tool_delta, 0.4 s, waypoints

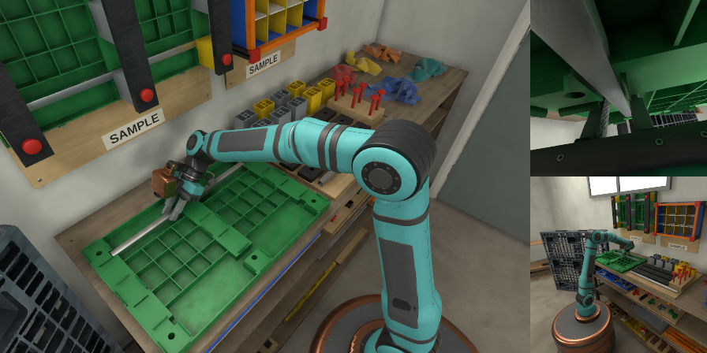R -278 765 624, -47 71 -53, 75 0 -66, 27. Camera 788, 0 70 72, 100 -1 0

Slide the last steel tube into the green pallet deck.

R478502473500500500500
